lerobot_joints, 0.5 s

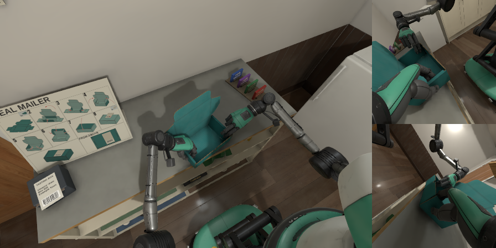R joints 33 24 -14 87 88 -87 -90, 507 -112 841, 21 42 -88, -25 90 36, 13, tips 15 52 122, 24 80 126, 6 80 126, -10 43 56, -22 42 51. L joints 47 30 -34 85 81 -93 -55, 482 121 838, -16 0 -99, 2 100 -1, 4, tips 17 -46 123, 23 -66 124, 7 -63 123, -11 -44 55, -22 -42 51. Torso joints 232. Base. Camera 222 260 1578, 47 -25 -85, -46 -89 0
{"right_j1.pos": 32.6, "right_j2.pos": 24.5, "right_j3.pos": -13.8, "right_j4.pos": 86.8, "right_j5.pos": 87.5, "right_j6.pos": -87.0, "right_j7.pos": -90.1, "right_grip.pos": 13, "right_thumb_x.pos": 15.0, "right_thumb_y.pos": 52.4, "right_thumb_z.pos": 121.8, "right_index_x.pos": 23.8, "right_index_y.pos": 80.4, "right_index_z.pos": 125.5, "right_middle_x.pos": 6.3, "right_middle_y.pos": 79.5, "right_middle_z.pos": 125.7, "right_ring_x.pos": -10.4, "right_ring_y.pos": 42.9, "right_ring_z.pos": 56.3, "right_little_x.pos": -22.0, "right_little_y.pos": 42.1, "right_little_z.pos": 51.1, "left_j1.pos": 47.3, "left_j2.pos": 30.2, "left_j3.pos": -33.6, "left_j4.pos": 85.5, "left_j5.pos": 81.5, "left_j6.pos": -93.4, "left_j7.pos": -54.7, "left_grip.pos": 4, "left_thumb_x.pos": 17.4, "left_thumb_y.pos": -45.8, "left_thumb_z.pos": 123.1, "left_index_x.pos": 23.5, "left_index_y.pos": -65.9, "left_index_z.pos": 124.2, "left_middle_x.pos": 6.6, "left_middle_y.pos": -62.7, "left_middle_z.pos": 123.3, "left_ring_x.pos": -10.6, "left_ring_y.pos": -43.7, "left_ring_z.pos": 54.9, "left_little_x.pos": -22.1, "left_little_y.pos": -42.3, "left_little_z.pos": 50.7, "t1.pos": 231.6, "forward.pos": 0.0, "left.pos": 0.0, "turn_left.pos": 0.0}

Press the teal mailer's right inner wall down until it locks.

{"right_j1.pos": 32.1, "right_j2.pos": 23.6, "right_j3.pos": -11.3, "right_j4.pos": 83.1, "right_j5.pos": 91.6, "right_j6.pos": -88.0, "right_j7.pos": -93.2, "right_grip.pos": 0, "right_thumb_x.pos": 17.9, "right_thumb_y.pos": 69.2, "right_thumb_z.pos": 113.6, "right_index_x.pos": 22.3, "right_index_y.pos": 60.8, "right_index_z.pos": 121.6, "right_middle_x.pos": 6.1, "right_middle_y.pos": 59.0, "right_middle_z.pos": 119.4, "right_ring_x.pos": -10.7, "right_ring_y.pos": 43.1, "right_ring_z.pos": 56.8, "right_little_x.pos": -21.6, "right_little_y.pos": 42.2, "right_little_z.pos": 51.2, "left_j1.pos": 47.0, "left_j2.pos": 30.2, "left_j3.pos": -33.8, "left_j4.pos": 84.4, "left_j5.pos": 81.3, "left_j6.pos": -93.6, "left_j7.pos": -55.3, "left_grip.pos": 0, "left_thumb_x.pos": 17.0, "left_thumb_y.pos": -71.3, "left_thumb_z.pos": 109.8, "left_index_x.pos": 22.1, "left_index_y.pos": -51.5, "left_index_z.pos": 119.8, "left_middle_x.pos": 6.0, "left_middle_y.pos": -49.9, "left_middle_z.pos": 117.4, "left_ring_x.pos": -10.3, "left_ring_y.pos": -43.4, "left_ring_z.pos": 55.8, "left_little_x.pos": -21.4, "left_little_y.pos": -42.3, "left_little_z.pos": 50.7, "t1.pos": 231.3, "forward.pos": 0.0, "left.pos": 0.1, "turn_left.pos": 0.0}
